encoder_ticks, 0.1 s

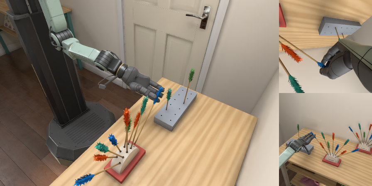R joints 0 -1 101 -149 34 14, 702 40 978, 98 -14 12, 18 67 -72, 13, tips 20 39 149, 27 70 151, 5 71 150, -17 68 146. Torso joints 724. Base. Camera 1019 -400 1492, -50 54 -68, 73 68 1
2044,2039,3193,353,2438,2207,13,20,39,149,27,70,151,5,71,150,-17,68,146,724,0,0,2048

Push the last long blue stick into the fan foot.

2048,2040,3187,362,2437,2198,0,19,42,149,27,69,150,5,71,150,-17,66,145,724,0,0,2048
